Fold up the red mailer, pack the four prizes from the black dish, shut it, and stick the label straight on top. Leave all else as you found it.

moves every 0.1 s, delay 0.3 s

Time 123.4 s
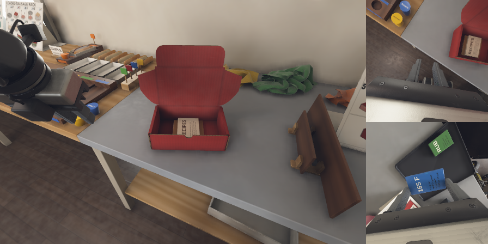C541 R685564262508599492426501433089e629528218 L446555317503591542600500494030e380504262 E502541

R438501530500479502500
R439501530500480502500
R439501531500480501500
R438500532500479501500
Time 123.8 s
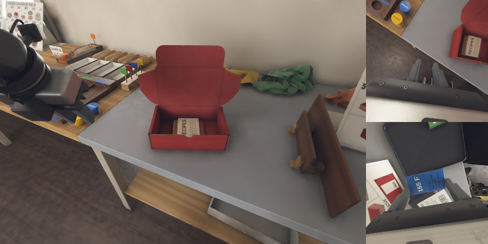C541 R660563274510599495448501414089e628529213 L446555317503591542600500495030e380504262 E502541

R438501531500479501500
R438501530499479501500
R438501531499479501500
R439500531500480501500
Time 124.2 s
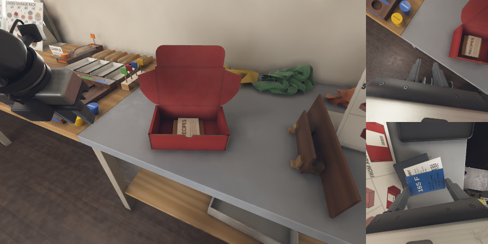C541 R635563287511599498476501403089e629529221 L446555317503591542600500494030e380504262 E502541

R439500530500480501500e495500546
R439500530500480500500e492498549 Le500497499
R440501530500480500500
R440500530500480501500
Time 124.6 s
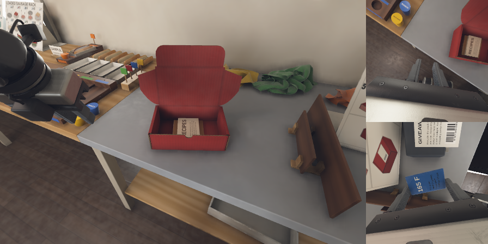C541 R612563299511599500502500400089e629530234 L446555317503591542600500495030e380504262 E502541

R439500530500479501500
R439501529501478500500e473491549
R439503527501477500500e469488546
R439503526501476500500
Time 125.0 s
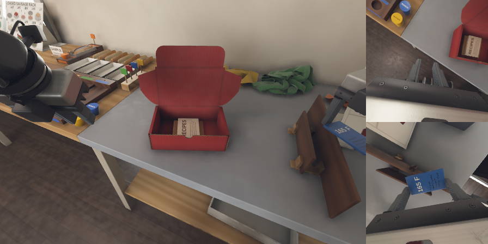C541 R583564314510599503535499406089e621530263 L446556317503591542600500495030e380504262 E502541

R438505525500474501500
R438507524500472501500
R437508523500471500500
R437508523501471500500
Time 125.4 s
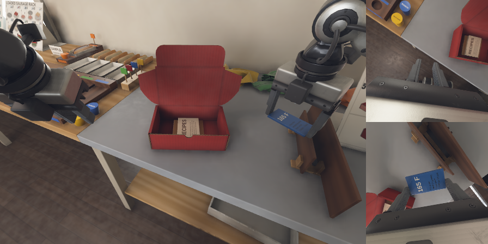C541 R557564326509599507565500424089e606526282 L446555317503591542600500495030e380504262 E502541

R437507523501471501500
R438507523500472501500
R440507522500473500500
R445507520501475500500
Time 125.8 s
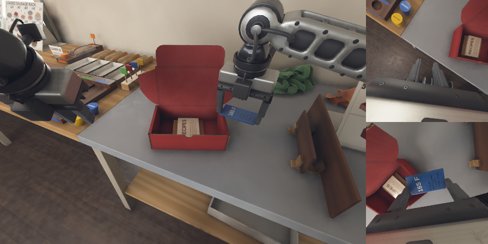C541 R530568336505599509591499458089e585527296 L446555317503591542600500495030e381504262 E502541

R467504513501484500500
R489501505
hold
hold
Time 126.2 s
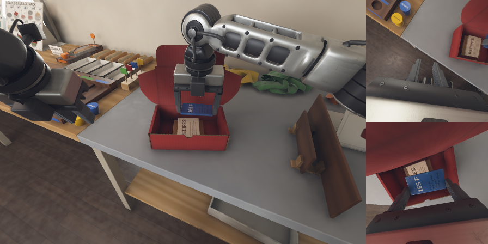C541 R506571344501600510600499494089e565527302 L446555317503591542600500495030e381504262 E502541

hold
R500516497
R500532494
R500535493
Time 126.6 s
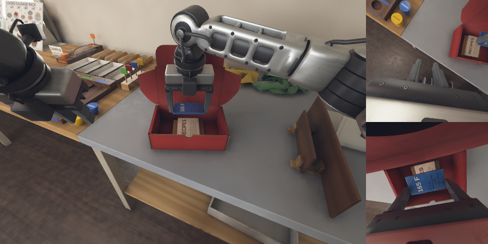C541 R505571345501599510600500496089e565527302 L446555317503591542600500494030e380504262 E502541

R500528495
R500520497
R501515499500500501513
R500507500
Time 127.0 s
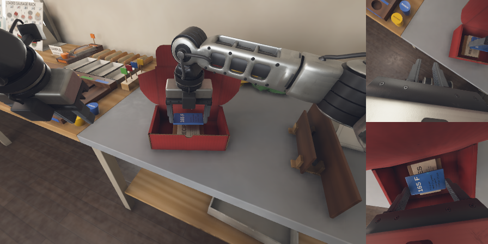C541 R505582343501599510600500496089e567533302 L446555317503591542600500494030e380504262 E502541

hold
R500500500
R500496500
R501477500
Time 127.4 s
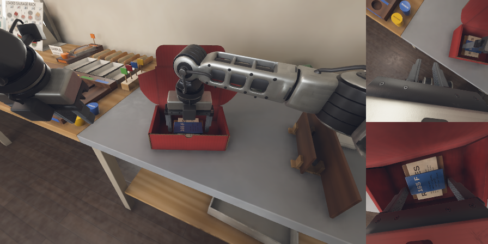C541 R505587342500599510600500496102e568535302 L446555317503591542600500494030e380504262 E502541

R504457499500501500497
R521456493499508500500
R541467487498515500500
R556481482497520501496
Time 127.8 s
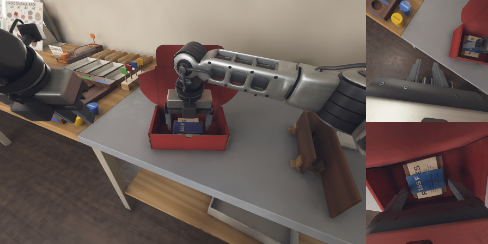C541 R505581342500599511600501496102e568531302 L446555317503591542600500494030e380504262 E502541

R562489479497523502492
R565493478496525501500
R566494478496525501496
R566494478496525501500
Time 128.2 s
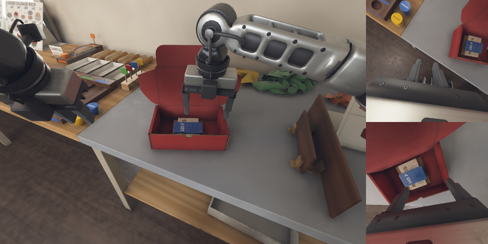C541 R523568336501600508596501473091e587527296 L446555317503591542600500494030e380504262 E502541

R565494478496525501497
R564495475497523501500
R563497471498521501500
R561498466498520500500
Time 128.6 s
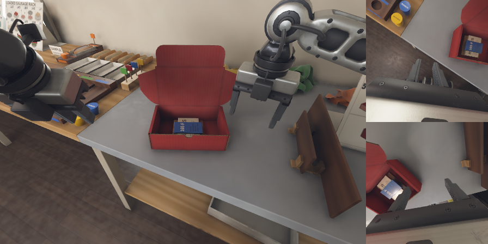C541 R550565327501600503580501441084e608528281 L446555317503591542600499494030e380504262 E502541

R558499464498518500500
R556500462499516500500
R556500460499515500500
R556500460499515500500
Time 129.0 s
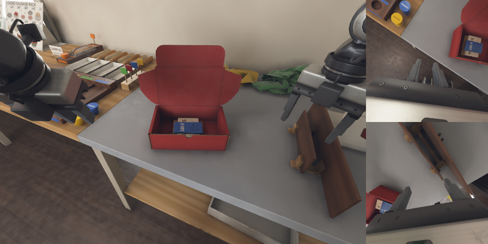C541 R576564314500600501559501419084e623529258 L446555317503591542600499494030e380504262 E502541

R556500461500516500500
R555500461500516500500
R555501460499515499500e498501445
R555501460499515499500e494503452
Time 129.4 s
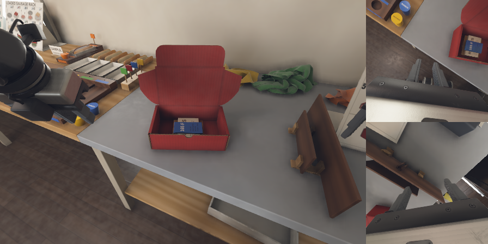C541 R600564297499600500539501408084e629529230 L446555317503591542600499494030e380504262 E502541

R555500461500515500500e489499455
R555501460500515500500e488490460
R555501460499515500500e486478464
R556500461500515499500
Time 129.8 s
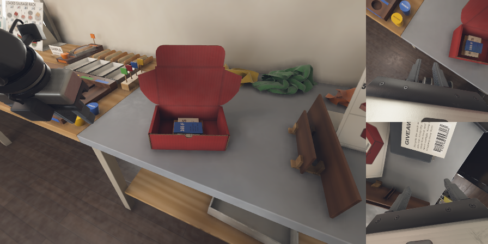C541 R624564279500600500517500401084e627529208 L446555317503591542600500494030e380504262 E502541

R556499461500516499500
R556499461500516499500
R555500461499515500500
R555501461500515500500e501502501
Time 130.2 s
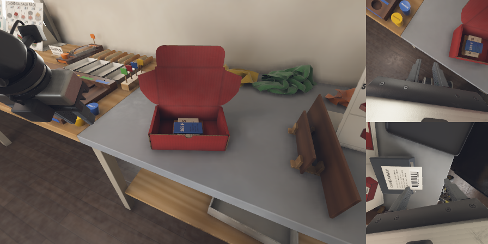C541 R648564262500600500494500400084e621523195 L446555317503591542600500494030e380504262 E502541

R555501461500515499500
R555501462500515499500
R552502465499514500500
R541511472499511500500
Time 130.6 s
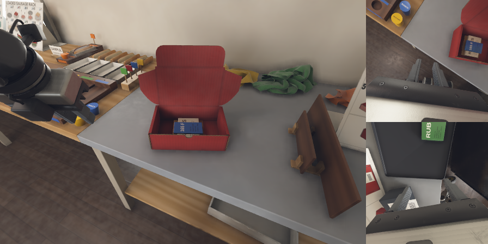C541 R671564244499600501471501404084e621523195 L446556317503591542600500494030e380504262 E502541

R527523482499508499500
R515530492
R505532499
R501521502
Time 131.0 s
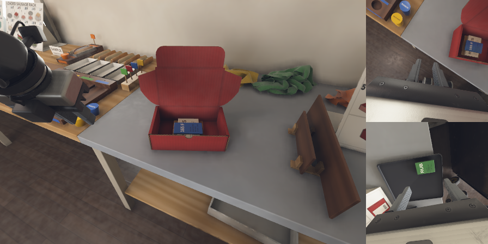C541 R690567230499600500454500411084e625523204 L446556317503591542600500494030e380504262 E502541

R500508501
hold
hold
hold
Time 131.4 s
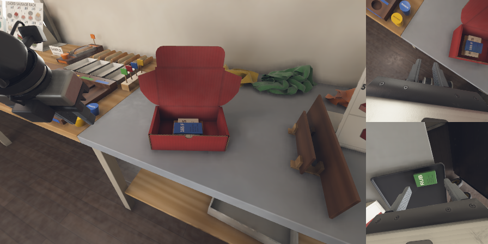C541 R693577229500600500452500412084e625525204 L446556317503591542600500494030e380504262 E502541

R500509502500501500500e500507500
R500519503
R500524504500501500500
R500523503500502500500
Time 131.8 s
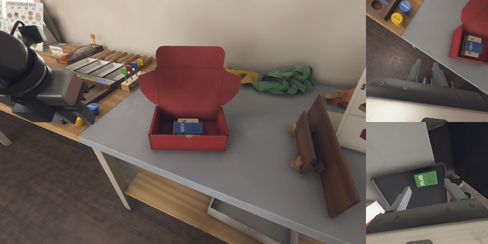C541 R693579229500600500452500412084e625526204 L446556317503591542600500494030e381504262 E502541

R500519502
R500514501
R500511500
R500510500500500500480
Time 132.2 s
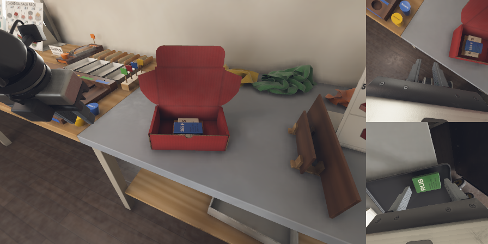C541 R693588230500600500450500413084e626528205 L446556317503591542600500494030e380504262 E502541

R500507500
hold
hold
R500498500
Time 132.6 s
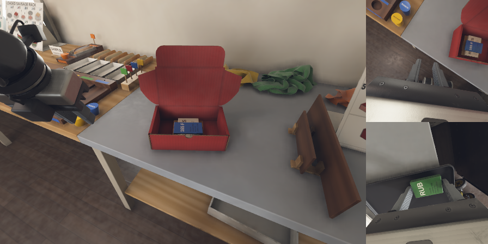C541 R693592230500600500450500413069e626529205 L446556317503591542600500494030e380504262 E502541

R500483500501500500492
R500465500
R500455499500500500500
R499455500
R493457505500498500500e500492499
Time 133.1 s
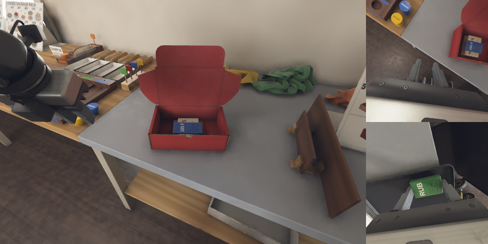C541 R693587230500600500450500413069e625527204 L446556317503591542600500494030e380504262 E502541

R483461512500495500500
R468475523500491500500
R454490532499487500500
R446499537500485501500
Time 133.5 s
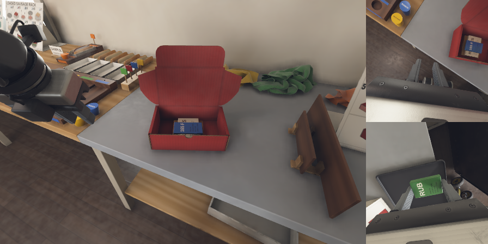C541 R691568232500600501452501412069e625523203 L446556317503591542600500495030e380504262 E502541

R444501539500485501500e494504487
R444500539501485501500e499506496
R444500540500484501500
R443500540500484501500
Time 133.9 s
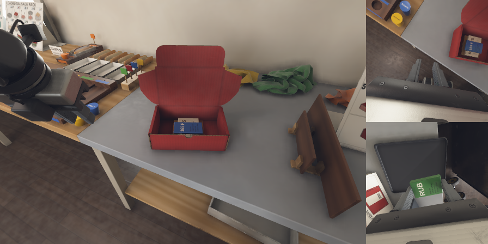C541 R671564246501600500469500405069e621522195 L446555317503591542600500495030e380504262 E502541

R443500540500484501500
R444500539501484501500
R444500540501484501500e511506527
R443500540500485501500e513510537
